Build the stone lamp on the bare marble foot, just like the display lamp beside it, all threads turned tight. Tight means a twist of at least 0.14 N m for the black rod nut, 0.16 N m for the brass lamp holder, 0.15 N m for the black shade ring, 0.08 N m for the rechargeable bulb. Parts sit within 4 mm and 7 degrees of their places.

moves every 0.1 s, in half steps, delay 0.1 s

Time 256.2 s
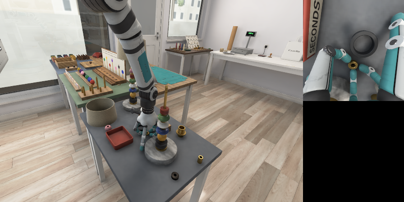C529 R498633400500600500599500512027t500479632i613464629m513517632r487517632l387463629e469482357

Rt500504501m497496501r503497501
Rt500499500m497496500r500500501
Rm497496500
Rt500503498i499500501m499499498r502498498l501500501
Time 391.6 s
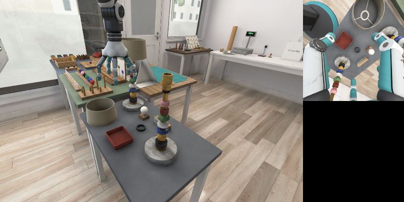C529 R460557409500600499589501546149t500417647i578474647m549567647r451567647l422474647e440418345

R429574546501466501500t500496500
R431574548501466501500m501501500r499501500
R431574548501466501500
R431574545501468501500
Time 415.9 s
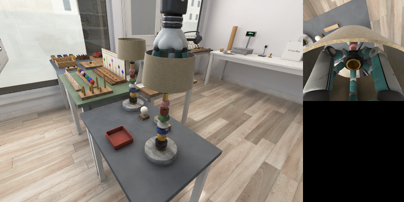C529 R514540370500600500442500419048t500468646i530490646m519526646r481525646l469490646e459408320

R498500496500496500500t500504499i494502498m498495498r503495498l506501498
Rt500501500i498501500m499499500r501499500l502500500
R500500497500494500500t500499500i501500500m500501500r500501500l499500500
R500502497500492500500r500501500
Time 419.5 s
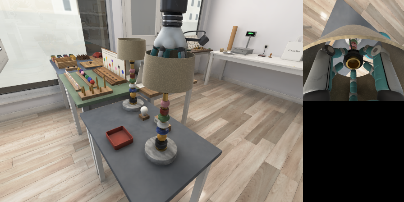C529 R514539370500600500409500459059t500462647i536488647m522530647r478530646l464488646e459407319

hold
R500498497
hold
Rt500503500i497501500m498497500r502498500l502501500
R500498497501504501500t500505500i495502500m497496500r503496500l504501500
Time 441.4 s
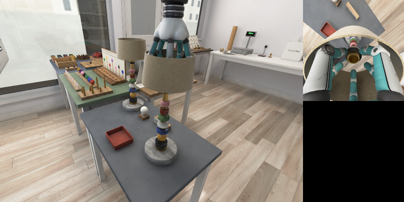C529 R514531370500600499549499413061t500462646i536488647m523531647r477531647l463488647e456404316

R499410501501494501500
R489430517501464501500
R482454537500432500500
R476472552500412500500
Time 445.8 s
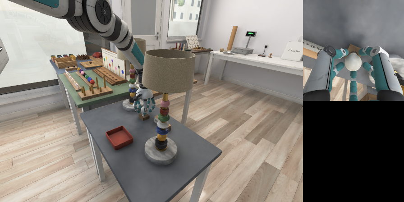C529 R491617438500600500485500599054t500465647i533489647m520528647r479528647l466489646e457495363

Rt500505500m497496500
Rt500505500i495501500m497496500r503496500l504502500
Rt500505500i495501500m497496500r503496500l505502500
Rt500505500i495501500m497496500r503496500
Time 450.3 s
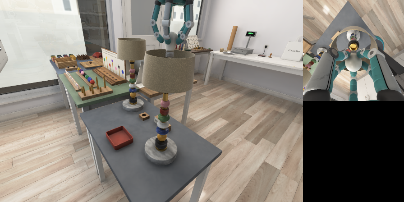C529 R515513370500600500414500449039t500473646i526491646m516522646r484523646l474492646e450399311

hold
R498498496
hold
R500500497
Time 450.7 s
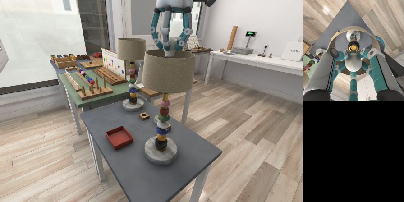C529 R514515370500600500414500450039t500473646i526491646m516522646r484523646l474492646e450400311

R500516497
R500534497
R500538497
R500530497
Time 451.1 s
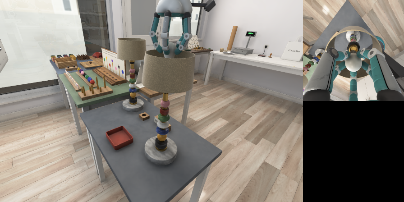C529 R514519370500600499414500450039t500473646i526491646m516522646r484523646l474492646e451401312

R498522496
R498518496
R500516497
R500512497
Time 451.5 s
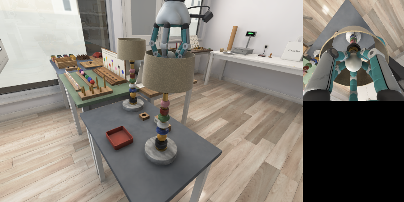C529 R514525370500600499414500450039t500473646i526491646m516522646r484523646l474492646e453402314

R500506497
hold
R497498497503498500500
Rm495494498l506502498
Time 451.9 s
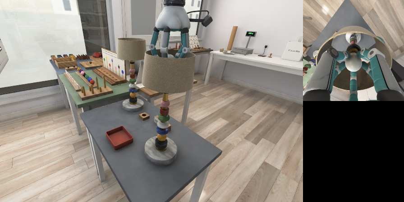C529 R514527370500600499414500450039t500473646i526491646m517522646r484523646l474492646e454403315

R500498497500500500500
hold
hold
R499498499500544500500
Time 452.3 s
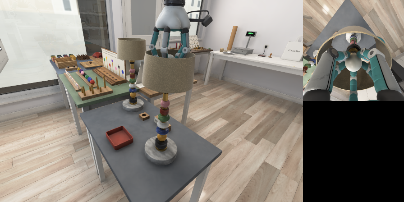C529 R514527370500600500414500449039t500473646i526491646m516522647r484522646l474491646e454403315

R499500499500588500500
R500500497501604499500
R500500497501606499500
R499500499500606500500
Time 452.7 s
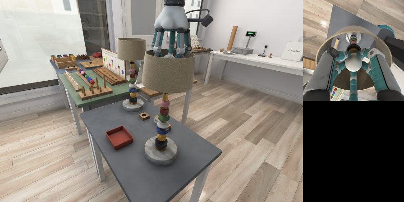C529 R514527370500600500400500499039t500473646i526491646m516522647r484523646l474491646e454403315

R500500497500606500500
R500500497500606500500
R500500497500606500500
R500500497500606500500r503494498
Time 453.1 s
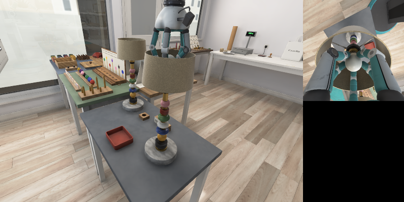C529 R514527370500600500437500577039t500473646i526491646m516522647r484522646l474491646e454403315

R500500497501606499500
R500500497501606499500
R500498497500604500500
R500500497501604501500
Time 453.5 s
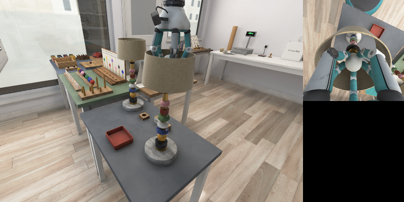C529 R514527370500600500511500599039t500473646i526491646m516522647r483522646l474491646e454403315

R500500497500606500500
R500498497500606500500
R500500497500606500500
R501500496500606500500
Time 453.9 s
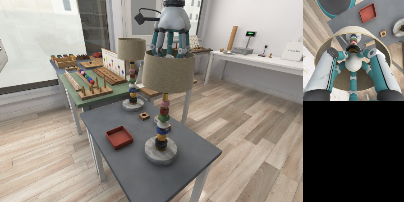C529 R514527370500600500572500569039t500473646i526491646m516522647r483522646l474491646e454403315

R500498497500606500500
R500498497500606500500
R498500496501606499500
R498500496501606499500
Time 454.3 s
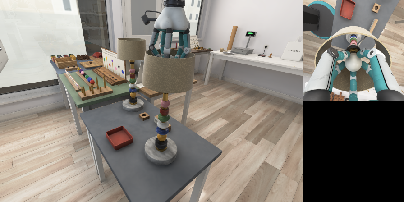C529 R514527370500600499600500496039t500473646i526491646m516522647r483522646l474491646e455403315

R498498496501604501500
R500498497501604501500
R500500497500606500500
R498500496500606500500
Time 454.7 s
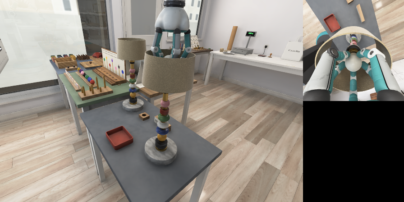C529 R514527370500600500567500426039t500473646i526491646m516522647r483522646l474491646e454403315

R498498496500606500500
R500498497500606500500
R499500499500606500500
R497498497501604499500
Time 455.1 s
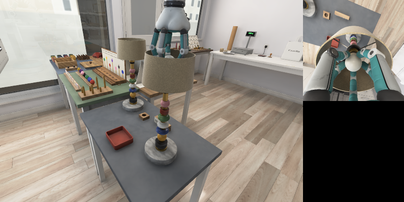C529 R514528370500600500494500400039t500473646i526491646m516522647r483522646l474491646e455403315

R497498497501578499500
R499498499500536500500
hold
hold
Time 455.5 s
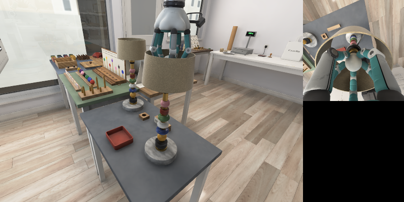C529 R514528370500600500442500418039t500473646i526491646m516522647r483522646l474491646e454403315

R500498497500496500500t500503499i495501499m497496498r503496498l505501498
R500498497500494500500t500501500i499500500m499499500r501499500l501500500
R499498499501494499500t500499500i501500500m501500500r500501500l499500500
R499500499501492499500m501500500
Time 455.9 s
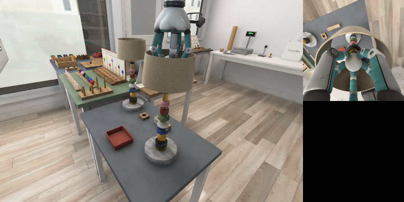C529 R514528370500600499444499417040t500472647i526491647m516523647r483522647l474491646e455403315

R500500497500484500500t500499500m500501500r499501500l499500500
R500498497500468500500t500499500i501499500m500501500l498500500
R500498497500438500500t500497500i503498500m502503500r498503500l496499500
R498498496500410500500t500496500r498503500
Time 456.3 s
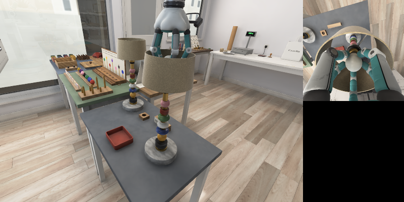C529 R514528371500600500461500408043t500471647i528491647m517524647r482524647l472491646e454403315

R498498496501398501500
R498498496501394501500i502500500m501502499
R501498496500394500500t500499500l499500500
R500498497500394500500m501501500
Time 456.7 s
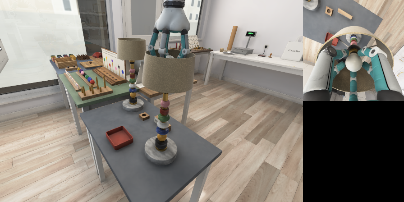C529 R514528370500600500527500404049t500467647i531489647m519527647r481526647l469490646e454403315

R500498497500394500500
R500498497500396500500
R500496497500396500500
R500498497500394500500
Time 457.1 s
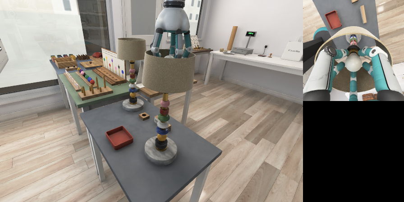C529 R514528370500600500592500460051t500467647i532490647m520528647r480527647l468490646e454403315

R498498496500394500500
R498498496500394500500
R500498497500394500500
R500498497500394500500
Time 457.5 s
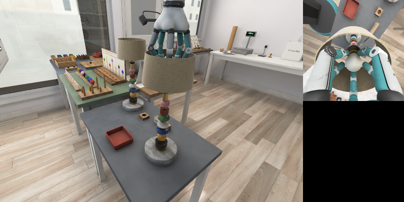C529 R514528370500600500596500529051t500467647i532490647m520528647r480527647l468490646e454403315

R500498497500394500500
R500498497500396500500
R500498497500396500500
R500498497500394500500
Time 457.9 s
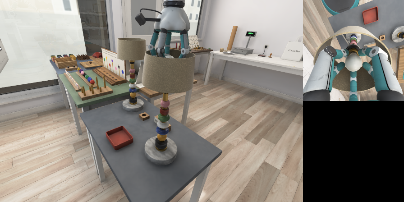C529 R514528370500600500546500589051t500467647i532490647m520528647r480527647l468490646e454403315

R498498496500394500500
R498498496500394500500
R500496497500394500500
R500496497500394500500
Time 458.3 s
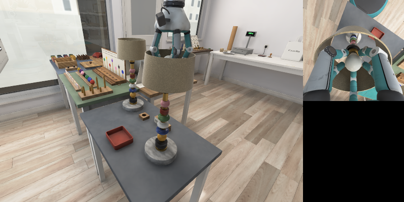C529 R514528370500600500468500595051t500467647i532490647m520528647r480527647l468490646e454403315

R500498497500394500500
R500498497500396500500
R500498497500396500500
R498498496500394500500
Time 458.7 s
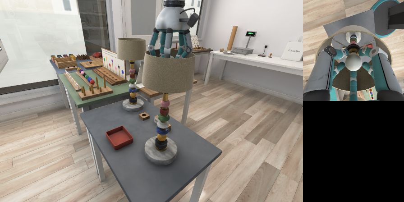C529 R514527370500600500410500544051t500467647i532490647m520528647r480527647l468490646e454403315

R498498496500394500500
R500498497500394500500
R500498497500414500500
R500498497500456500500
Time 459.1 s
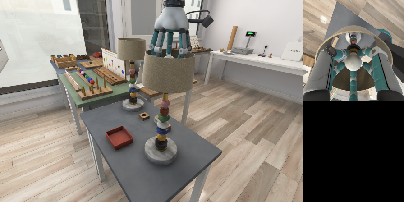C529 R514527370500600500406500466051t500467647i532490647m520528647r480527647l468490646e454403315

hold
hold
R498498496501504501500t500502500i499500500m499498500r501499500l501500500
R498498496501508501500t500505500i495502500m497495500r503496500l504501500
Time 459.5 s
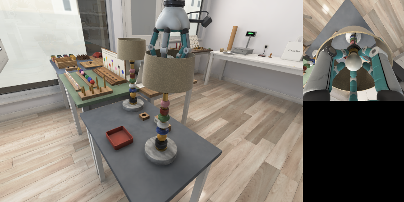C529 R514527370500600499414500449051t500467647i532490647m520528647r480527647l468490646e454403315

R500498497501518499500t500505500m497495500
R500500497501532499500t500505500i495502500m496495500r503496500l504502500
R499500499500562500500t500505500i495502500m496495500r503496500l505502500
R500498497500592500500t500501500i499500500m499499500r503495500
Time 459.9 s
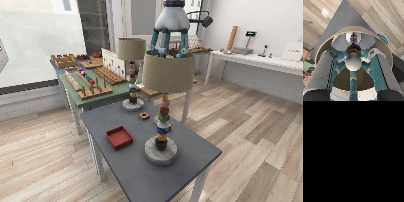C529 R514527370500600500408500461041t500472647i527491647m517523647r483523647l472491647e454403315

R499498499500604500500t500502499i498501499m498498499r501498499l501500500
R497500497500606500500t500505498i493502497m495494497r504495497l505501498
R500500497500606500500t500507497i491503496m493492496r505493496l507502497
R500498497500606500500m494493496
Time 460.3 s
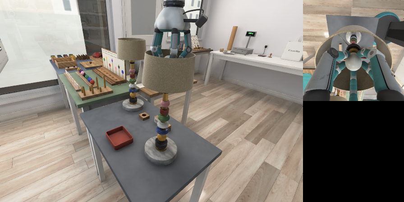C529 R514527370500600500406500533039t500472647i527491647m517522647r484522647l474491647e454403315

R499498499500606500500r505494497
R499498499500606500500
R500498497500606500500
R500498497500606500500
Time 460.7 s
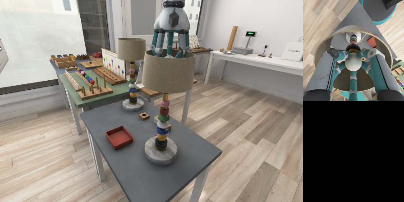C529 R514528370500600500458500591038t500472647i526491647m516521647r484521647l474491647e454403315

R499498499500606500500
R499498499501606499500
R500498497503606500500
R500498497501604501500
